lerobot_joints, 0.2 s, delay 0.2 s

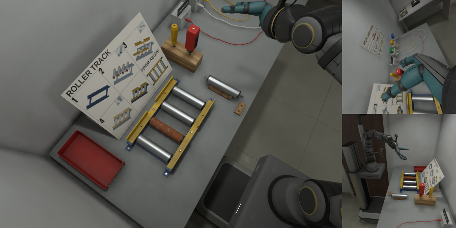R joints 65 -9 30 104 5 27 103, 497 -251 462, 95 5 -31, -12 -87 -49, 81, tips 13 -10 103, 18 89 104, 3 90 105. Torso joints 557. Base. Camera 402 176 813, 19 -30 -94, -84 -54 0
{"j1.pos": 65.0, "j2.pos": -8.6, "j3.pos": 30.5, "j4.pos": 103.5, "j5.pos": 4.8, "j6.pos": 26.9, "j7.pos": 103.3, "grip.pos": 100, "thumb_x.pos": 12.6, "thumb_y.pos": -10.4, "thumb_z.pos": 103.3, "index_x.pos": 17.8, "index_y.pos": 89.0, "index_z.pos": 104.3, "middle_x.pos": 3.4, "middle_y.pos": 89.7, "middle_z.pos": 105.3, "t1.pos": 556.9, "forward.pos": 0.0, "left.pos": 0.0, "turn_left.pos": 0.0}

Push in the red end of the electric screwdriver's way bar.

{"j1.pos": 42.7, "j2.pos": 16.5, "j3.pos": 5.0, "j4.pos": 105.2, "j5.pos": -6.8, "j6.pos": -2.2, "j7.pos": 97.0, "grip.pos": 100, "thumb_x.pos": 12.6, "thumb_y.pos": -10.3, "thumb_z.pos": 103.3, "index_x.pos": 17.8, "index_y.pos": 89.0, "index_z.pos": 104.3, "middle_x.pos": 3.4, "middle_y.pos": 89.6, "middle_z.pos": 105.3, "t1.pos": 557.0, "forward.pos": -0.1, "left.pos": 0.0, "turn_left.pos": 0.0}
